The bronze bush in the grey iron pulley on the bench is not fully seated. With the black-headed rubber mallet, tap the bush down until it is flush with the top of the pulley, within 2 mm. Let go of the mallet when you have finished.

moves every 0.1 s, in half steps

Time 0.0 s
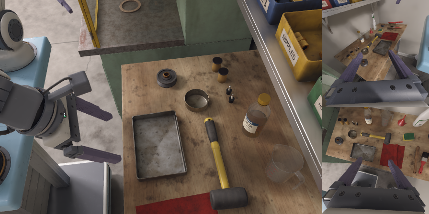C555 R467618315546587520524510403080e370539315 L429632446561535429423507437080e385550448

hold
R505506502496492500500
R513514506489482500500
R528528511478462500500
R541542516470442501495
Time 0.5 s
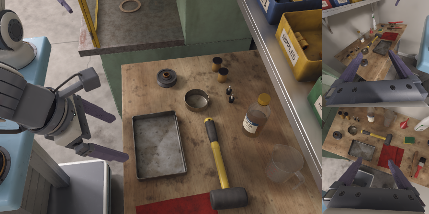C555 R470621316543588519538502407075e374538314 L429632446561535429423507437080e385550449

R553554520461426500500
R561562523457414500500
R564564526455408501500
R564566526456404502495
R566568526458404502500
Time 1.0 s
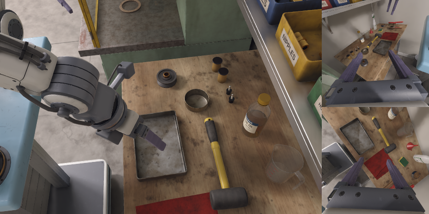C555 R483635321530594514586479454070e398538312 L429632446561535429423507437080e385550449

R566568526460402503500
R564568526461402505500
R564568526464402506496
R563566524464402506500
R563566524464400508497
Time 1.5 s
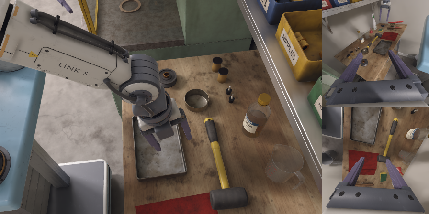C555 R497650327519598504593480531063e422546316 L429632446561535429423507437080e385550448

R561566523465400509500
R560566521468400511500
R557564520468400512500
R555562519468400512495
R554562517469400514500
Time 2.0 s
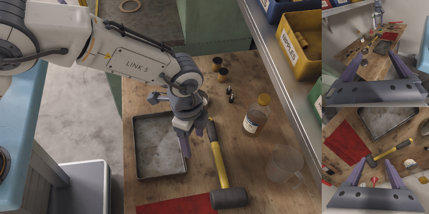C555 R510664332512599491545503589058e441559324 L429632446561535429423507437080e385550448

R552562516470400516500
R549560515469400519500
R546560514469402521496
R545558510470402523500
R542556507471402524497
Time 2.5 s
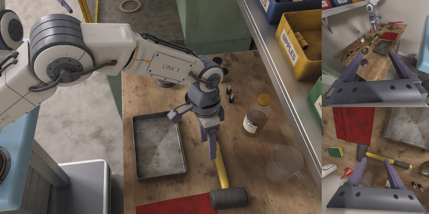C555 R521678335509597476470526592051e454577332 L429632446561535429423507437080e385550448

R536554505470402527500
R534554504470402527500
R530552501469404530500
R527550498469404531495
R522546496468408532500
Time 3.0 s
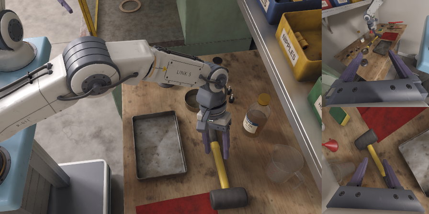C555 R528689335511591461413528540046e460593338 L429632446561535429423507437080e385550448

R517542493469414531500
R512534493472428528500
R509526494478444521500
R505516496486464514500
R501508497494482507497
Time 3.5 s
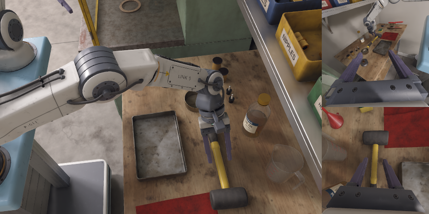C555 R530695334516586452401514493046e461603342 L429632446561535429423507437080e385550448

R501502497499494503497
R500500500
hold
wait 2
R502510493
R505524485
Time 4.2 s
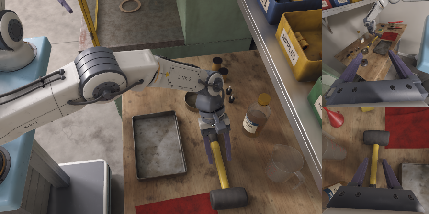C555 R530696333516586452401514492043e461603342 L429632446561535429423507437080e385550449

R509544473
R512560465
R513564463
R513558467
R509544473
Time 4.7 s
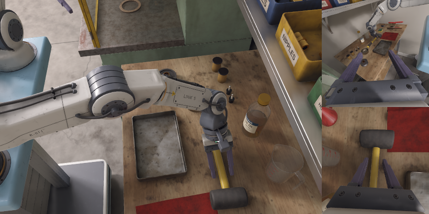C555 R533708326516586452401513492043e464613338 L429632446561535429423507437080e385550449

R506532483
R505518490
R502508495
hold
R500500500499500498460
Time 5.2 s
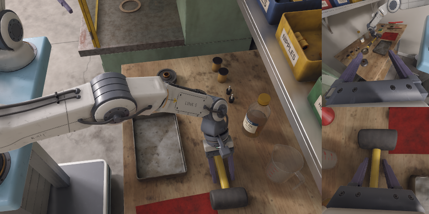C555 R533712325516586452401514492043e465616337 L429632446561535429423507437080e385550449

R500500500499500498460
R498500501500500500460
R500500500
hold
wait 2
R496480501
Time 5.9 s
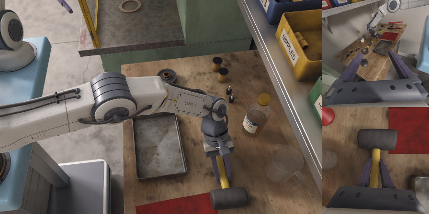C555 R533712325516586451401514492023e465616337 L429632446561535429423507437080e385550449

R489456504501496502500
R476418510498480512500
R459388516494458524500
R441380525487436537500
R428386535479418545500
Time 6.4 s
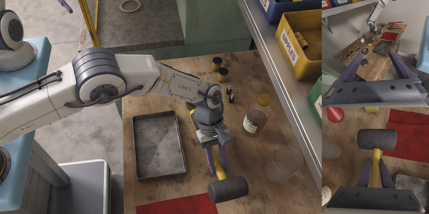C555 R527696327516587453404502471023e461596338 L429632446561535429423507437080e385550449

R422402548472410548500
R423416561464408546500
R426428574460410540500
R430440585455412533500
R435450597454416525500
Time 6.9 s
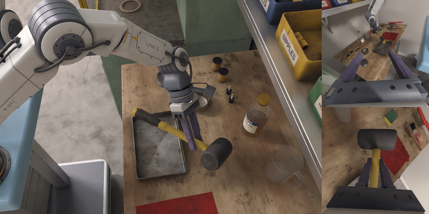C555 R511678340525579444449462423023e448578348 L429632446561535429423507437080e385550449

R443460606452418519500
R450468614451422511500
R457474620453424506500
R461484625454426499500
R466490627457428493500
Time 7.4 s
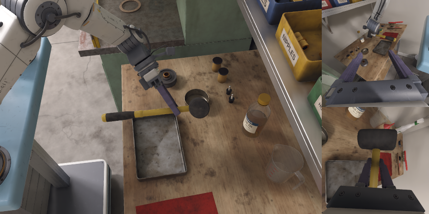C555 R500671365554561442501431428023e433578366 L429632446561535429423507437080e385550448

R473496627459430488500
R478500625462430485500
R481506621462432481500
R484510618465434477500
R488514612470436473500
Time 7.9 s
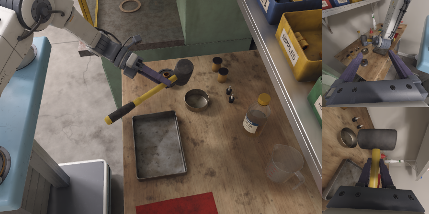C555 R495672390583540461521413456023e421587379 L429632446561535429423507437080e385550448

R492516604474436472500
R494520593477436470500
R495520579479438469500
R495522564483442468500
R496520549488446468500
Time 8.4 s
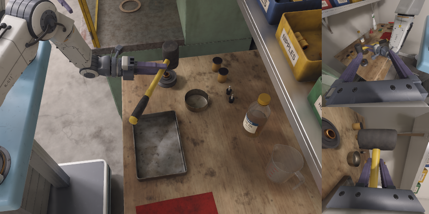C555 R493677412599513505514402486023e419599385 L429632446561535429423507437080e385550448

R497518531492458475500
R498512518497468482500
hold
R501500502500492496500
hold
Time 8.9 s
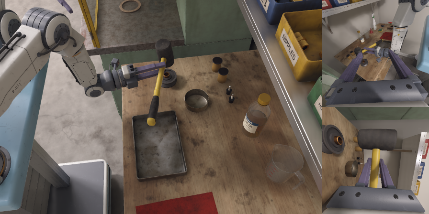C555 R492679417596501528504400491023e424607385 L429632446561535429423507437080e385550449

hold
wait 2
R500498500
R502476506510500492500
R507438512527500481500
R506506509510498492500
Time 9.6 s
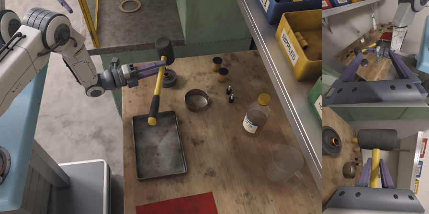C555 R493676418596496528500401486023e424607385 L429632446561535429423507437080e385550449

R494674491463500525500
R490676485457500528500
R501468502510498492500
R500398511528496483500
R495546498485498510500
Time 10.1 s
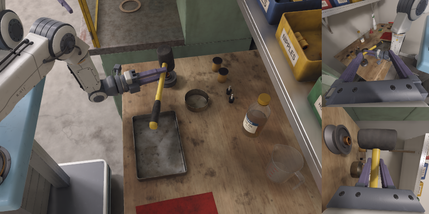C555 R493683418596498528501401489023e424612385 L429632446561535429423507437080e385550449

R490610487471500520500
R501450504515500490500
R501396513528498483500
R496546500485500510500
R492610486469500519500
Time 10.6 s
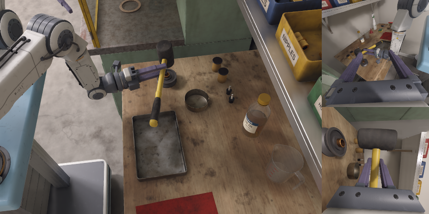C555 R493686418596502528504400492023e424613385 L429632446561535429423507437080e385550449

R503450503515500488500
R503396512528496483500
R497544499487500510500
R492610486471500520500
R503450503515500490500
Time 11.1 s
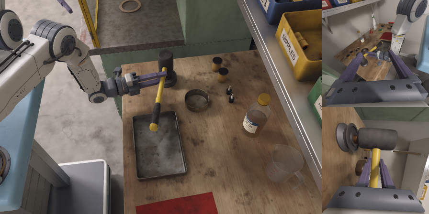C555 R493694417596507527507400499023e424618385 L429632446561535429423507437080e385550449

R503396512528496483500
R497544499487500510500
R490610487471500518500
R501450504515500488500
R507336517541496473500
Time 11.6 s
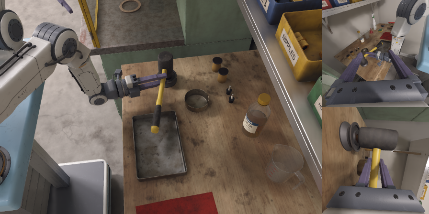C555 R493692417596505528506400496023e424617385 L429632446561535429423507437080e385550448

R507378512523498487500
R499486498493500505500
R499530496484500508500
hold
hold
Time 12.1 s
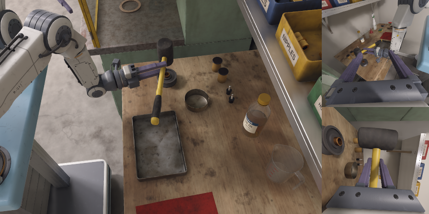C555 R493680418596501529503400492023e424608385 L429632446561535429423507437080e385550449

hold
R500498500502500499500
R503476501511500489500
R512436504526500468500
R508506499508500476500
R492672484460500514500
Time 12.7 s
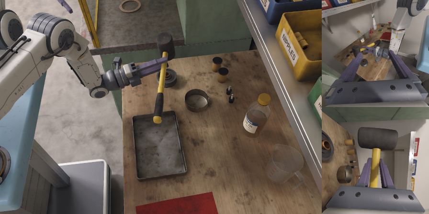C555 R495675419595487528492402483023e425612385 L429632446561535429423507437080e385550448

R486674482455500522500
R500468500510498492500
R504400511526496483500
R495548498485500510500
R489610487471502520500
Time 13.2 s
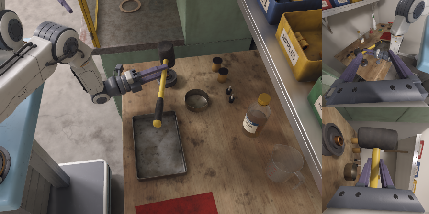C555 R494686418596494529496400493023e426619385 L429632446561535429423507437080e385550449

R503450503515500490500
R504400511526496485500
R497546497485498510500
R488612485469500521500
R503450503515500490500
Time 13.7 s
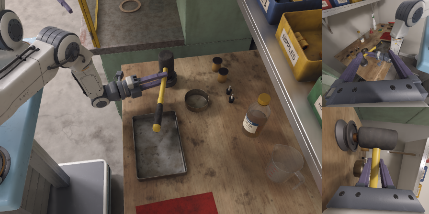C555 R494694416596499529499400500023e425623385 L429632446561535429423507437080e385550449

R506400510528498483500
R497546499484500508500
R488610485469500519500
R503450503515500490500
R506402510526498485500
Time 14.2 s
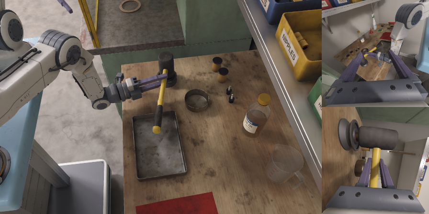C555 R494693416596497529498400497023e425622385 L429632446561535429423507437080e385550449

R497546499485500510500
R489608487471500518500
R503448503515500490500
R506400510526498485500
R497546497485500510500
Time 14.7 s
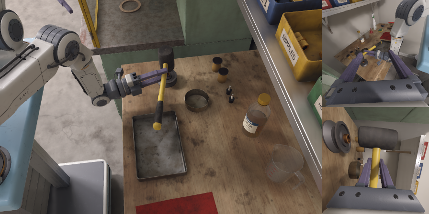C555 R495683418595491529494401490023e426618385 L429632446561535429423507437080e385550449

R488610485471500518500
R503450503515498490500
R506400510526498485500
R497546499485500510500
R489610487471500518500
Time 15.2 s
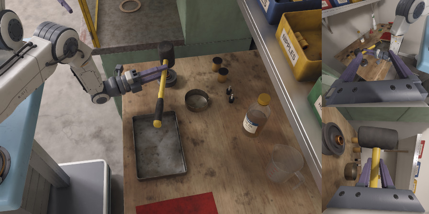C555 R494687418596495529496400494023e425619385 L429632446561535429423507437080e385550449

R503450503515500488500
R508400510526498485500
R497544499485500510500
R489608487471500520500
R503450503515498490500
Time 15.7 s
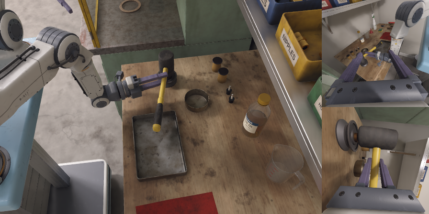C555 R494693417596499529500400499023e425623385 L429632446561535429423507437080e385550449

R506398510528498483500
R497546497486500508500
R489608487471500518500
R503450503515500488500
R509400512526498485500
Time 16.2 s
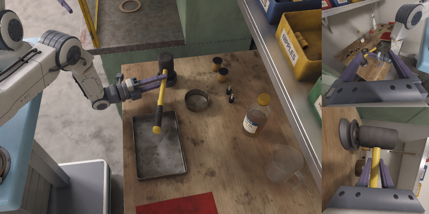C555 R494693416596497529498400497023e425623385 L429632446561535429423507437080e385550449

R497546499485500510500
R489610487471500520500
R503450503515498490500
R506398510528498483500
R497546497485500510500
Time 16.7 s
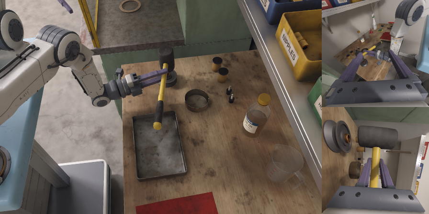C555 R495684418595491529494401490023e426618385 L429632446561535429423507437080e385550449

R488610485469500519500
R503450503515500488500
R508400510526498485500
R497544499485500510500
R489608487471500520500
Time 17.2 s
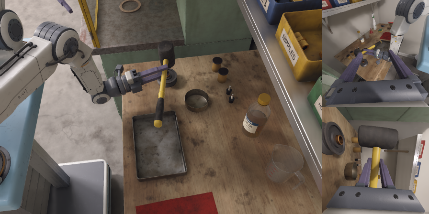C555 R494687417596495529496400494023e426619385 L429632446561535429423507437080e385550449

R503450503515498488500
R507398512528498483500
R497546499485500510500
R489610487471500518500
R503450503515500488500
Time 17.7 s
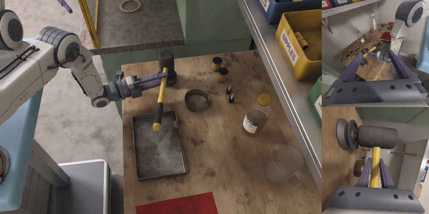C555 R494694416596499528499400500023e425623385 L429632446561535429423507437080e385550449

R512340515540498476500
R510376513521498487500
R497484499493500505500
R497528497486500508500
hold
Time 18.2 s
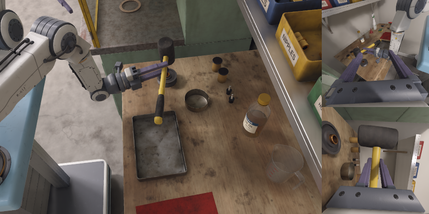C555 R495680418595492529495401491023e426613384 L429632446561535429423507437080e385550449

hold
hold
R505458502519502488500
R506450500528504483500
R496580489490504506500
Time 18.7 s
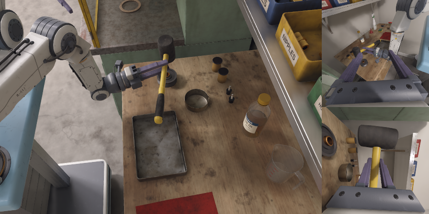C555 R495676418595487527490402485023e426614384 L429632446561535429423507437080e385550448

R480710478450502532500
R491590488478500515500
R507392508531498479500
R502460506509498494500
R487608490471500520500
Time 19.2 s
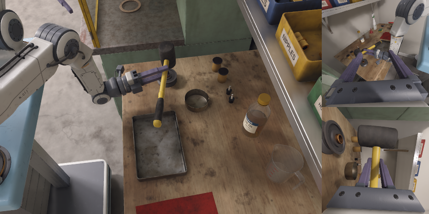C555 R495683418596490527493401489023e426618385 L429632446561535429423507437080e385550449

R492556490487500510500
R508384510532498477500
R503460507507498495500
R489606489469500521500
R494554491487500510500
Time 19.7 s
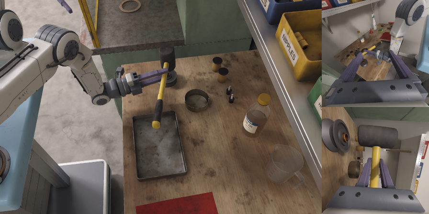C555 R494693416596498527499400498023e425622385 L429632446561535429423507437080e385550449

R511384511534498478500
R501460508509498494500
R489606487471500520500
R492554490486500508500
R511382511532500477500
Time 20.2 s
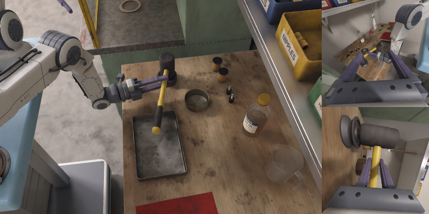C555 R494695415596498527499400499023e425625385 L429632446561535429423507437080e385550449

R503460507507498495500
R489606487469500521500
R494554490487500510500
R509382512534500478500
R501458508509498494500
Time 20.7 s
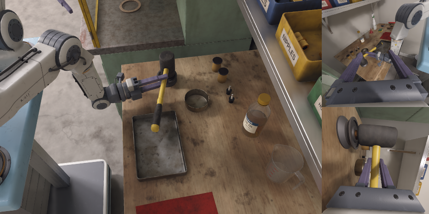C555 R494689416596494527496400493023e425622385 L430632446561535429423507437080e385550449

R487606490468500521500
R494556490485500510500
R511384511532500477500
R503460507509498494500
R489606489471500520500
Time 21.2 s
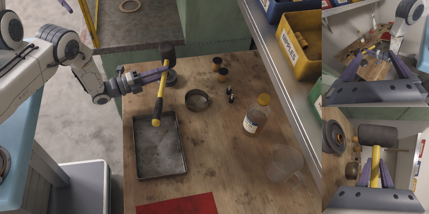C555 R495684418596490527493401489023e425619385 L429632446561535429423507437080e385550449

R492554490487500510500
R510382509532498477500
R501458508509498494500
R489608489468500523500
R494556490485500510500
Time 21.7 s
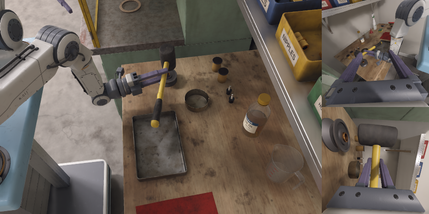C555 R494693416596498527498400498023e425623385 L429632446561535429423507437080e385550449

R510382509532498479500
R502460506509498494500
R489606489471500520500
R493556492486500508500
R509382512534498476500
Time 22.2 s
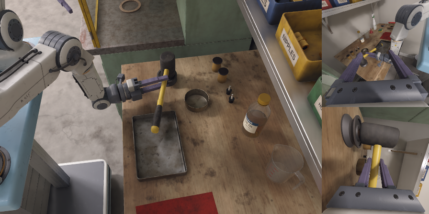C555 R494696416596499527499400499024e425625385 L429632446561535429423507437080e385550449

R500458506509498494500
R489606487468500523500
R494556490485500510500
R511382511532500479500
R503458507509498494500
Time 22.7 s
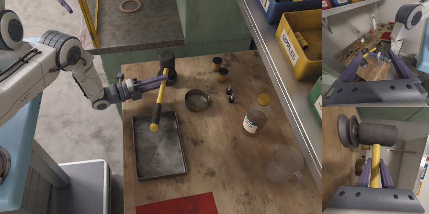C555 R494690416596493527495400493023e425622385 L430632446561535429423507437080e385550448

R489606489468500521500
R494556490485500510500
R509382512532500477500
R501458508509498494500
R489606487471500520500
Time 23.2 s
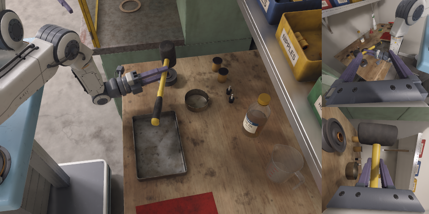C555 R495685417596490527493401490023e426619385 L429632446561535429423507437080e385550449

R494556490487500510500
R511382511532498477500
R503458507509498494500
R487606490468500521500
R494556490485500510500
